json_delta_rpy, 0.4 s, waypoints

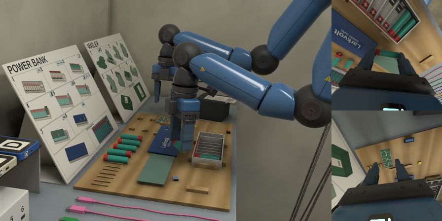R 570 -258 83, 0 0 -100, -100 6 0, 46. L 465 97 69, 0 1 -100, -52 86 0, 64. Base. Camera 359 1089 435, 14 -95 -28, -98 -17 7

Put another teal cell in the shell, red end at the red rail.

{"right": {"position": {"x": 0.1, "y": 0.1, "z": 0.0}, "rotation": {"roll": -0.2, "pitch": -0.2, "yaw": 0.5}}, "left": {"position": {"x": -58.0, "y": -36.7, "z": -1.4}, "rotation": {"roll": 0.1, "pitch": 0.2, "yaw": 45.7}, "grip": 0.64}, "base": {"forward": 0.2, "left": 0.0, "turn_left": 0.0}}
